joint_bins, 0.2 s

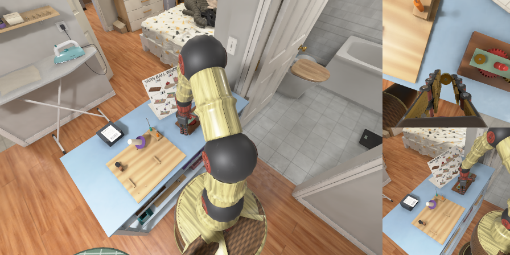R joints 27 13 40 100 1 28 -54, 460 -216 110, -1 1 -100, 45 -89 -1, 24. Torso joints 347. Base. Camera 29 140 967, 41 -38 -83, -68 -73 0

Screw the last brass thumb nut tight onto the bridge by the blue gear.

141 139 121 112 128 139 102 28 128 128 128 128
